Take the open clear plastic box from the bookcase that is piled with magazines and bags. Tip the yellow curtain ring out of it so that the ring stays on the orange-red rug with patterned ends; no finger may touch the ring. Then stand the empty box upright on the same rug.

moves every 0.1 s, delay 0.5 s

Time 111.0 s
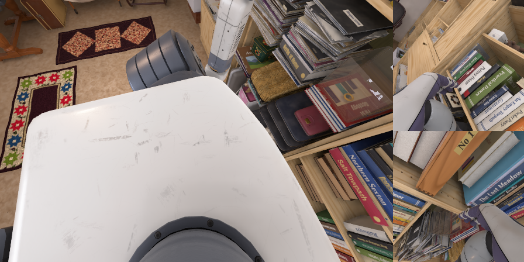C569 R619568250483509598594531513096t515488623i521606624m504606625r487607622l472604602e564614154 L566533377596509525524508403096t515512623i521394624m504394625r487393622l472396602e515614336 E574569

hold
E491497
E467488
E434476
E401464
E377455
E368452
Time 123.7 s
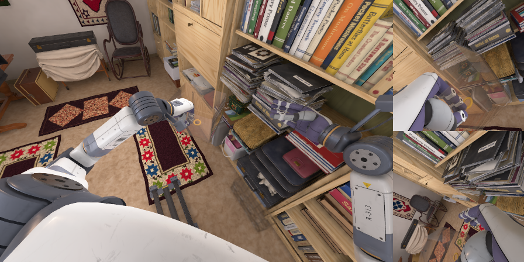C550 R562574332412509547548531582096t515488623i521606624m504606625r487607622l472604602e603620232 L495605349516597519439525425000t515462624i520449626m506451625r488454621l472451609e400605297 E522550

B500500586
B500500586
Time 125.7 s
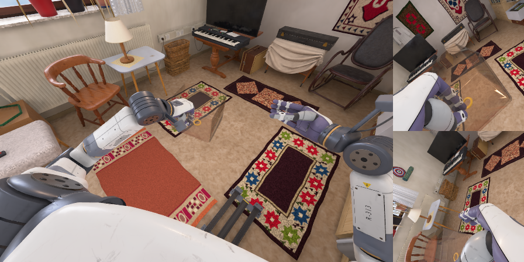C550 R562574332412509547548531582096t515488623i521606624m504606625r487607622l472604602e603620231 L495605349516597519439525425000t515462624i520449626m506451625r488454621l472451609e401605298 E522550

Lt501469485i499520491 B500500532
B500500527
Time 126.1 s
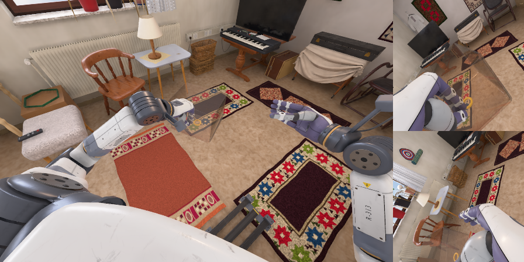C550 R562574332412509547548531582096t515488623i521606624m504606625r487607622l472604602e604620228 L495605349516597519439525425000t515462624i520449626m506451625r488454621l472451609e403605300 E522550

B500500512
Li499519491 B500500507
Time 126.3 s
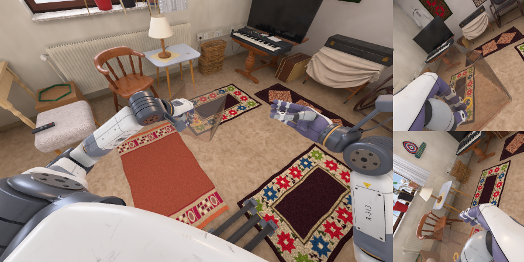C550 R562574332412509547548531582096t515488623i521606624m504606625r487607622l472604602e603620230 L495605349516597519439525425000t515462624i520449626m506451625r488454621l472451609e402605299 E522550

Li500521490
hold
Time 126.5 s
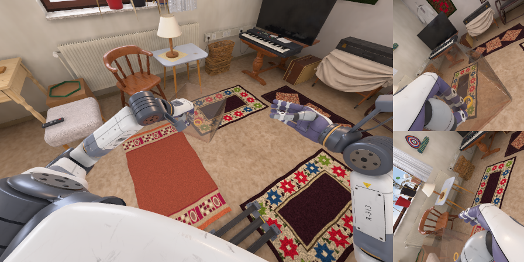C550 R562574332412509547548531582096t515488623i521606624m504606625r487607622l472604602e603620229 L495605349516597519439525425000t515462624i522449626m506451625r488453622l472451609e402605300 E522550

Li498517492
Li497515494r501505497l501501499
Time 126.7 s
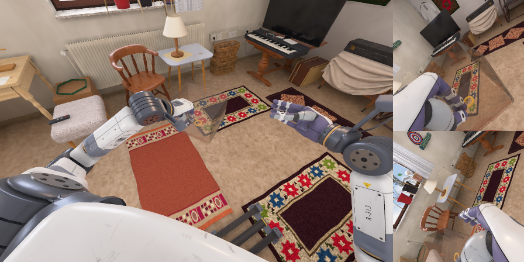C550 R562574332412509547548531582096t515488623i521606624m504606625r487607622l472604602e603620229 L495605349516597519439525425000t515462624i519449625m506451625r488453622l472451609e402605300 E522550

hold
L500499500501500499500
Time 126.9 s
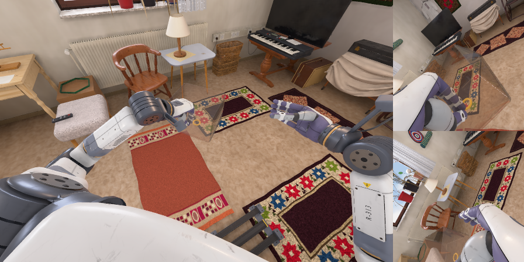C550 R562574332412509548548531582096t515488623i521606624m504606625r487607622l472604602e604620228 L495605349516597519439525425000t515462624i520449626m506451625r488454621l472451609e403605301 E522550

hold
Li496513494r501504498
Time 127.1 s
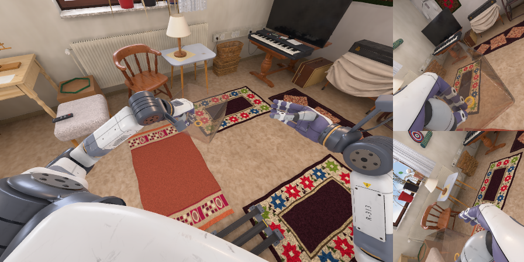C550 R562574332412509548548531582096t515488623i521606624m504606625r487607622l472604602e603620228 L495605349516597519439525425000t515462624i522449626m506451625r488453622l472451609e402605301 E522550

hold
Li497515493l501500500
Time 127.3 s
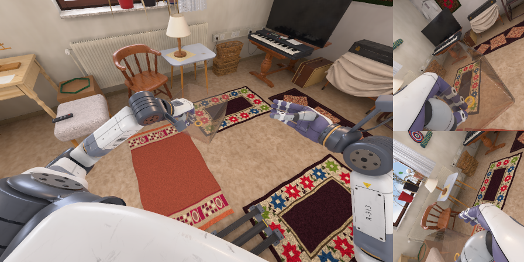C550 R562574332412509548548531582096t515488623i521606624m504606625r487607622l472604602e603620228 L495605349516597519439525425000t515462624i523449626m506451625r488453622l473452609e403605301 E522550

Lt501470485i498519491m499509495
R500501500 L500500500
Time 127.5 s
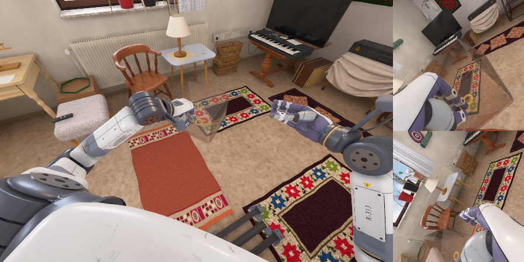C550 R562574332412509548548531582096t515488623i521606624m504606625r487607622l472604602e603620228 L495605349517597520439526425000t515462624i524449626m506451625r488453622l473452609e402606300 E522550

R500503500e500503500 L500503500i497517492m500507496e500503500
R500507500e500507500 L500506500i497516493m501504498e500507500
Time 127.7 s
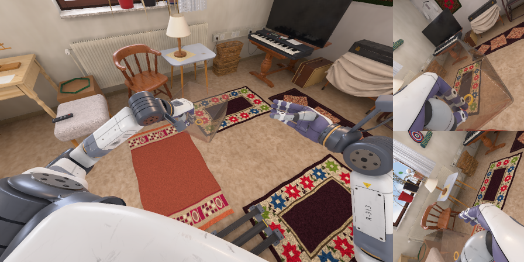C550 R562574332412509548548531582096t515488623i521606624m504606625r487607622l472604602e603620228 L495605349517597520439526425000t515462624i521449626m506451625r488453622l473452609e402605300 E522550

R500510500e500511500 L500509500e500511501
R500513500e500514500 L500512500m500506496e500513501
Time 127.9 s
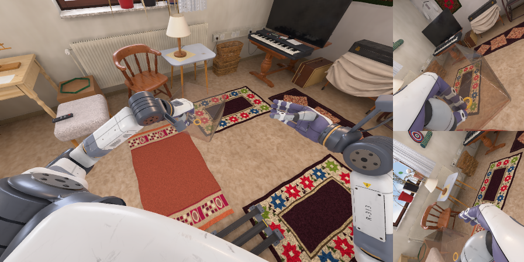C550 R562574332412509548548531582096t515488623i521606624m504606625r487607622l472604602e603620228 L495605349517597520439526425000t515461624i521448626m505451625r488453621l473452609e402605300 E522550

R500516500e500517500 L500516499i499522490m501507496e500517500
R500519499e500519500 L500519499i500524489m501506497l499500500e500520500
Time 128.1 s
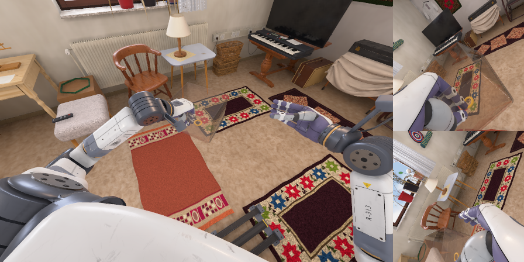C550 R562574332412509548548531582096t515488623i521606624m504606625r487607622l472604602e603620228 L495605349517597520439526425000t515462624i523449626m503451625r488453622l473451609e402606300 E522550

R500522499e500522499 L500522500i499522489e500522500
R500525500e499523498 L500524500i498518491m500507496e500523499
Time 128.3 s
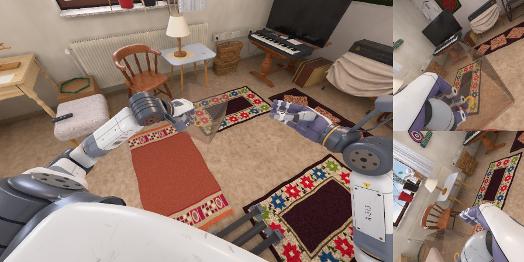C550 R562574332412509548548531582096t515488623i521606624m504606625r487607622l472604602e603620228 L495605349517597520439526425000t515461624i521448626m504450625r488452622l473451609e402606300 E522550

R500528500e499524496 L500527500i498516492l501501500e499524497
R500526500e499523498 L500525500m501506497e499523498
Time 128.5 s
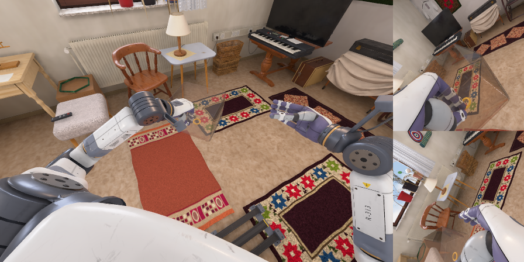C550 R562574332412509548548531582096t515488623i521606624m504606625r487607622l472604602e603621228 L495605349517597520439526425000t515461624i518447626m503451625r488454621l474451609e402606300 E522550

R500523500e500522499 L500523500i499520491m502504498l500501500e500522499
R500521500e500521500 L499520500t502471486i501523489e500521500
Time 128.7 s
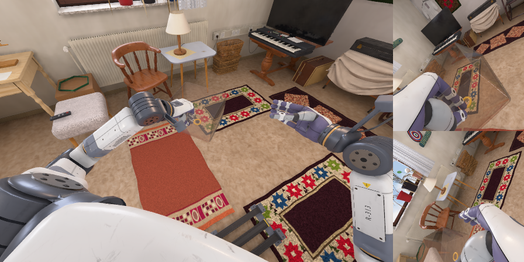C550 R562574332412509548548531582096t515488623i521606624m504606625r487607622l472604602e603621228 L495605349517597520439526425000t515462624i522449626m504450625r488452622l473451609e402607300 E522550

R500521500e500521500 L500521500m501506497r500502499e500522500
R500521500e500521500 L500520500i498519491m500508496r500504498e500521500
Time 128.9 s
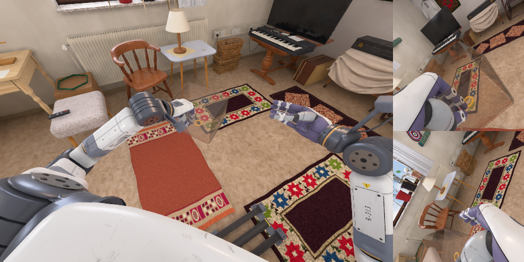C550 R562575332412509548548531582096t515488623i521606624m504606625r487607622l472604602e603621227 L495606349517597520439526425000t515462624i521449626m503451625r488452622l473451609e402607299 E522550

R500520500e500521501 L500520500e500521501
R500521500e500522500 L500520499i497517492m501506496l501501499e500521500
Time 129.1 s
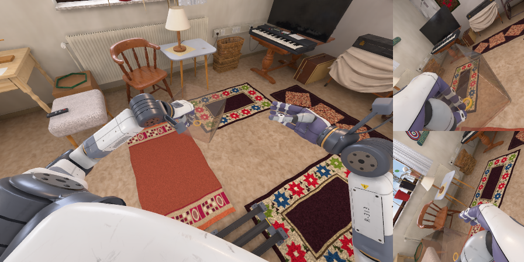C550 R562576332412509548548531582096t515488623i521606624m504606625r487607622l472604602e603621227 L495607349517597520439526425000t514461623i518448626m503451625r488454621l474452609e402607299 E522550

R500522499e500522499 L500521499i497515493m501504497e500522499
R500522499e500522500 L500521500e500522500
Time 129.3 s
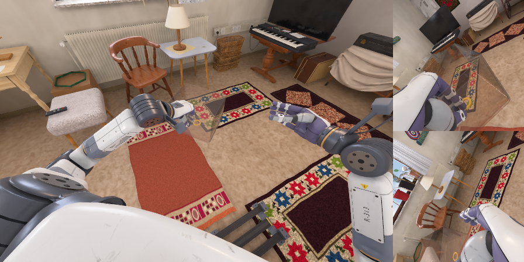C550 R562576332412509548548531582096t515488623i521606624m504606625r487607622l472604602e603621227 L495607349517597520439526425000t515461624i521449626m504450625r488452622l473452609e402607299 E522550

R500522500e500522500 L500521500t499470485i494511495m501506497r502504498e500522500
R500521500e500521501 L500521500i492508497m501505498r502505498e500522500
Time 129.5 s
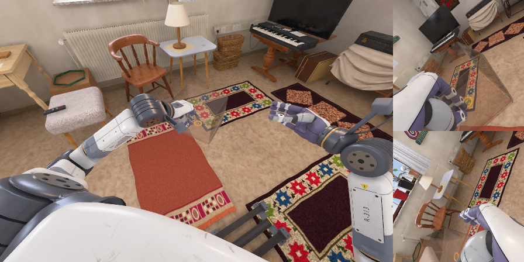C550 R562576332412509548548531582096t515488623i521606624m504606625r487607622l472604602e603621227 L495607349517597520439526425000t515462624i522449626m503451625r487453622l473452609e402607299 E522550

R500521500e500521501 L500520500t498470485i493512495l501501500e500522500
R500521500e500521500 L500521500t498472486i496519491m501507496l499500500e500522500
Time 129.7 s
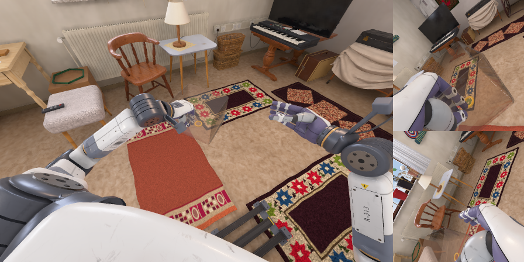C550 R562576332412509548548531582096t515488623i521606624m504606625r487607622l472604602e603621227 L495607349517597520439526425000t516462624i525449626m504451625r487453622l473452609e402607299 E522550

R500521500e500521500 L500521500t499472486i497525489m501508496r501503498e500521500
R500521500e500521500 L500520499e500521500
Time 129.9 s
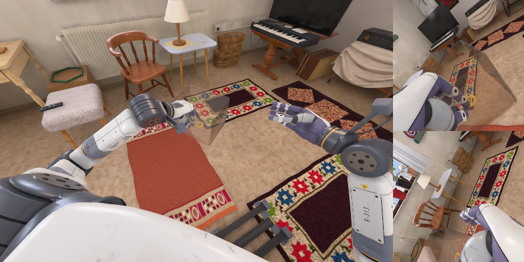C550 R562576332412509548548531582096t515488623i521606624m504606625r487607622l472604602e603621227 L495607349517597520439526425000t518462624i528450625m503451625r487452622l474451609e402607299 E522550

R500520500e500521501 L499519500e500521501
R500522500e500522500 L500521500i497520491e500522500
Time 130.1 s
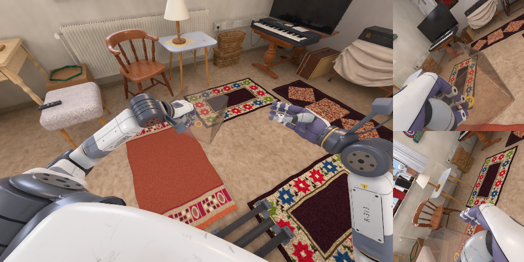C550 R562576332412509548548531582096t515488623i521606624m504606625r487607622l472604602e603621227 L495607349517597520439526425000t517460623i522446627m504450625r488453622l474452608e402607299 E522550

R500524499e499523499 L500523500e500523499
R500522500e500522500 L500521500e500522500
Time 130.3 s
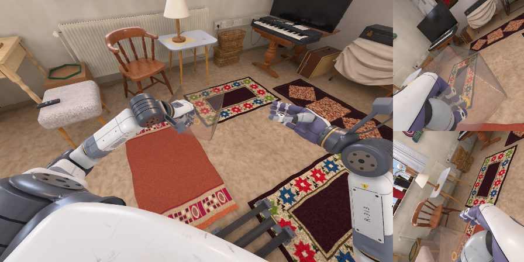C550 R562576332412509548548531582096t515488623i521606624m504606625r487607622l472604602e603621227 L495607349517597520439526425000t516460623i521447626m504451625r488454621l474452609e402607299 E522550

R500521500e500522500 L500521500e500522500
R500520500e500521500 L500520500e500521500
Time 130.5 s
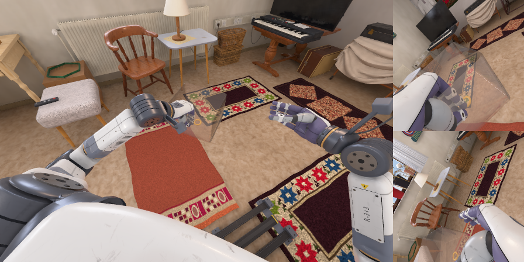C550 R562576332412509548548531582096t515488623i521606624m504606625r487607622l472604602e603621227 L495607349517597520439526425000t516461624i522449626m504451625r488453622l473452608e402607299 E522550

R500522500e500521499 L500521499e500521499
R500520500e500521500 L500520499e500521500
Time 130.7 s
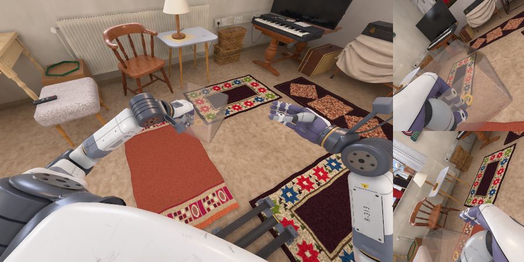C550 R562576332412509548548531582096t515488623i521606624m504606625r487607622l472604602e603621227 L495607349517597520439526425000t516462624i522449626m503451625r488453622l473452609e402607299 E522550

R500521499e500522500 L500521500e500521500
R500520500e500521500 L500520500e500521500
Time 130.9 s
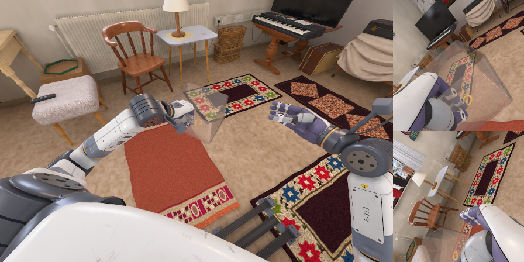C550 R562576332412509548548531582096t515488623i521606624m504606625r487607622l472604602e603621227 L495607349517597520439526425000t516462624i522449626m503451625r488453622l473452609e402607299 E522550

R500522500e500521500 L500520500e500521500
R500522500e500521499 L500521500e500521500
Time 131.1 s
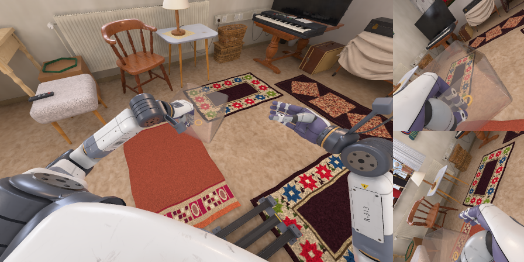C550 R562576332412509548548531582096t515488623i521606624m504606625r487607622l472604602e603621227 L495607349517597520439526425000t516462624i522449626m503451625r488453622l473452609e402607299 E522550

R500521500e500521500 L500520500e500521500
R500521500e500521500 L499520500t498470485e500521500
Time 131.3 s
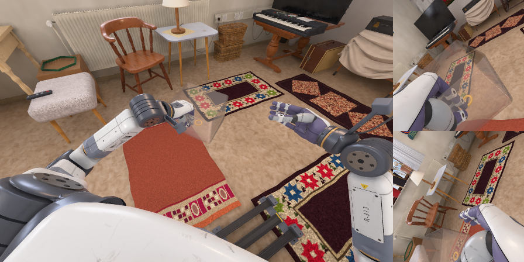C550 R562576332412509548548531582096t515488623i521606624m504606625r487607622l472604602e603621227 L495607349517597520439526425000t516462624i522449626m503451625r488453622l473452609e402607299 E522550

R500521500e500522500 L500521500e500522500
R500522499e500522500 L500522500e500522500
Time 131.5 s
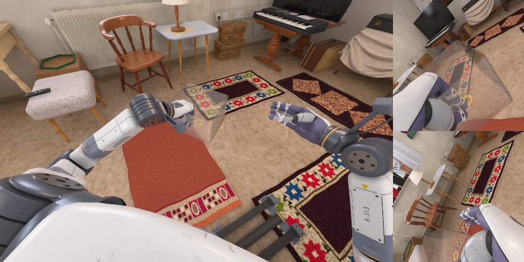C550 R562576332412509548548531582096t515488623i521606624m504606625r487607622l472604602e603621227 L495607349517597520439526425000t516462624i522449626m503451625r488453622l473452609e402607299 E522550

R500521500e500522500 L500521500e500522500
R500521500e500521500 L500520500e500521500
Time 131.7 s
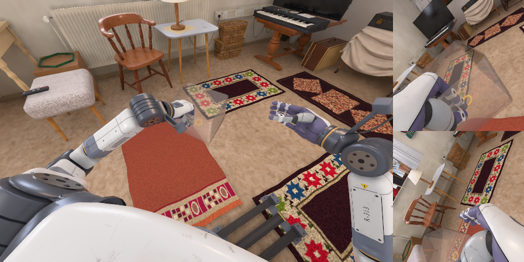C550 R562576332412509548548531582096t515488623i521606624m504606625r487607622l472604602e603621227 L495607349517597520439526425000t516462624i522449626m503451625r488453622l473452609e402607299 E522550

R500520500e500520501 L500519499e500520501
R500517500e501520502 L500517499e501520502
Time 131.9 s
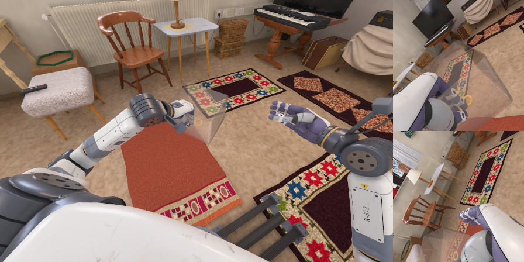C550 R562576332412509548548531582096t515488623i521606624m504606625r487607622l472604602e603621227 L495607349517597520439526425000t515462624i522449626m503451625r488453622l473452609e402607299 E522550

R500514500e502518504 L500513500e501518503
R500510500e501513502 L500509500e501513502
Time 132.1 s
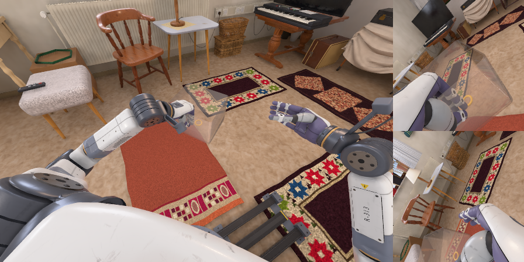C550 R562576332412509548548531582096t515488623i521606624m504606625r487607622l472604602e603621227 L495607349517597520439526425000t515462624i522449626m503451625r488453622l473452609e402607299 E522550

R500507499e500508500 L500506500e500508500
hold
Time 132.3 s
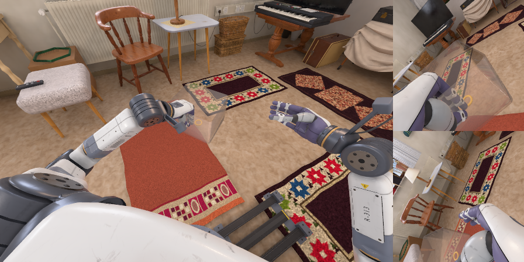C550 R562576332412509548548531582096t515488623i521606624m504606625r487607622l472604602e603621227 L495607349517597520439526425000t515462624i522449626m503451625r488453622l473452609e402607299 E522550

hold
hold
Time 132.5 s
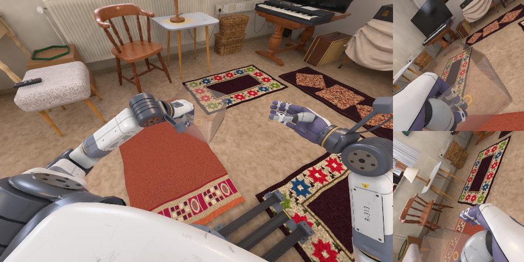C550 R562575332412509548548531582096t515488623i521606624m504606625r487607622l472604602e603621228 L495606349517597520439526425000t515462624i522449626m503451625r488453622l473452609e402606300 E522550

R500501500
hold
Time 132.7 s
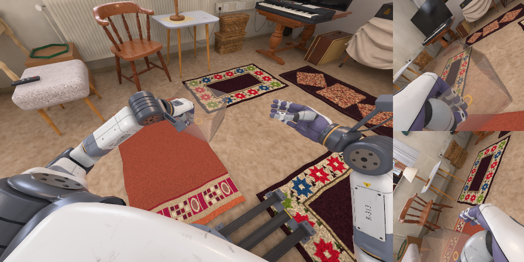C550 R562574332412509548548531582096t515488623i521606624m504606625r487607622l472604602e603620228 L495605349517597520439526425000t515462624i522449626m503451625r488453622l473452609e402606300 E522550

hold
R500502500 L500502500
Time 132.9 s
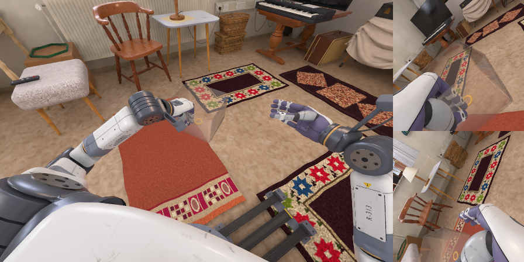C550 R562574332412509548548531582096t515488623i521606624m504606625r487607622l472604602e603619228 L495605349517597520439526425000t515462624i522449626m503451625r488453622l473452609e402605300 E522550

R500508500e500508500 L500507500e500508500
R500515500e500516501 L500514500e500515501
R500521500e500521500 L500521500e500521500
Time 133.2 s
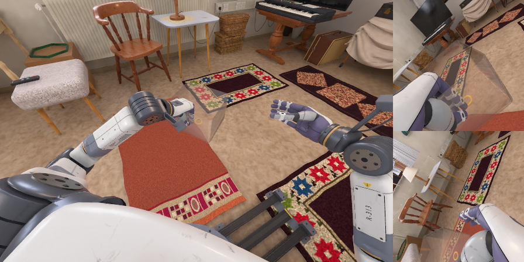C550 R562574332412509548548531582096t515488623i521606624m504606625r487607622l472604602e603620228 L495605349517597520439526425000t515462624i522449626m503451625r488453622l473452609e402605300 E522550

R500525500e499523497 L500526500e499523497
R500528500e499524496 L500527499e499524496
R500525500e499523498 L500524500e500523499
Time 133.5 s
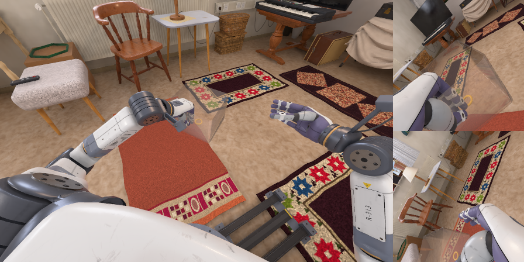C550 R562574332412509548548531582096t515488623i521606624m504606625r487607622l472604602e603620228 L495605349517597520439526425000t515462624i522449626m503451625r488453622l473452609e402606300 E522550

R500521500e500521500 L500520500e500522500
R500520500e500521500 L500519500e500521500
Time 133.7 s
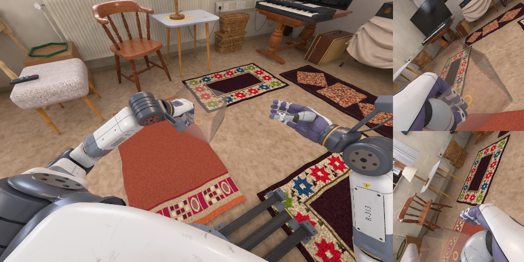C550 R562574332412509548548531582096t515488623i521606624m504606625r487607622l472604602e603621228 L495605349517597520439526425000t515462624i522449626m503451625r488453622l473452609e402607300 E522550

R500522500e500521499 L500521500t498471486i497520491m501508496l501500500e500521499
R500522500e500521499 L500521500e500521500
